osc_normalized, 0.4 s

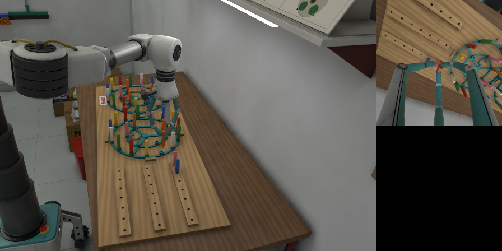R 604 -258 171, 1 0 -100, 0 100 0, 16, tips 0 -20 199, 10 5 199, -11 5 199. Base. Camera 436 -1111 769, 24 81 -54, 97 -24 7

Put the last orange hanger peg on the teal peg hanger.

[-0.256, 0.500, -0.004, 0.000, 0.000, 0.000, 0.98, 0.000, 0.000, 0.000, 0.000, 0.000, 0.000, 0.000, 0.000, 0.000, 0.000, 0.000, 0.000]
